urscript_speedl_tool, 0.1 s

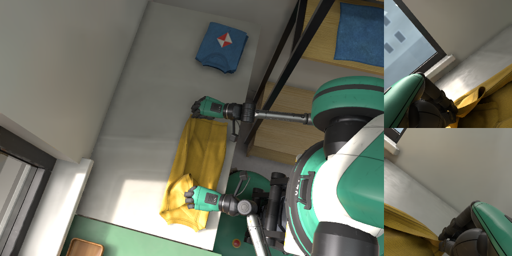R 14 1156 457, -51 85 13, -82 -53 21, 0, tips 15 41 125, 21 52 126, 3 48 125, -13 47 121, -27 50 110. L -1 1136 150, -47 88 12, 85 48 -22, 0, tips 14 -42 124, 22 -51 126, 4 -50 125, -12 -47 122, -28 -49 109. Base. Camera 1199, 0 94 33, 100 0 0

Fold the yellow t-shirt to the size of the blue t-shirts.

speedl(in_tool([0.007, -0.022, 0.001, 0.00, 0.00, 0.00]), a=5) # right
rq_move(255) # right
set_thumb([0.000, 0.000, 0.000]) # right
set_index([0.000, 0.000, 0.000]) # right
set_middle([0.000, 0.000, 0.000]) # right
set_ring([0.000, 0.000, 0.000]) # right
set_little([0.000, 0.000, 0.000]) # right
speedl(in_tool([0.005, 0.029, 0.010, 0.00, 0.00, 0.00]), a=5) # left
rq_move(255) # left
set_thumb([0.000, 0.000, 0.000]) # left
set_index([0.000, 0.000, 0.000]) # left
set_middle([0.000, 0.000, 0.000]) # left
set_ring([0.000, 0.000, 0.000]) # left
set_little([0.000, 0.000, 0.000]) # left
set_base([0.000, 0.000, 0.00])
